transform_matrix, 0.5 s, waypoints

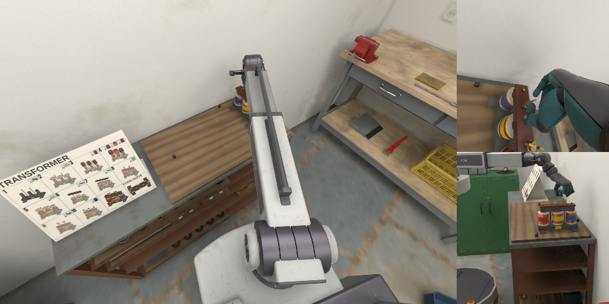R 820 -208 188, 1 -2 -100, 96 -29 2, 3, tips 17 31 103, 18 63 104, 6 36 86, -9 31 78, -18 32 70. Base. Camera 22 148 837, 54 -18 -82, -32 -95 0
matrix: 0.294 0.956 0.013 0.820 0.955 -0.294 -0.023 -0.208 -0.018 0.020 -1.000 0.188; gripper: 0.003; thumb: 0.017 0.031 0.103; index: 0.018 0.063 0.104; middle: 0.006 0.036 0.086; ring: -0.009 0.031 0.078; little: -0.018 0.032 0.070
base: 0.000 0.000 0.000

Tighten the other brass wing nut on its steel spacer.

matrix: 0.215 0.977 0.003 0.822 0.977 -0.215 -0.003 -0.212 -0.002 0.004 -1.000 0.188; gripper: 0.005; thumb: 0.017 0.031 0.105; index: 0.018 0.064 0.105; ring: -0.008 0.031 0.078; little: -0.017 0.032 0.071
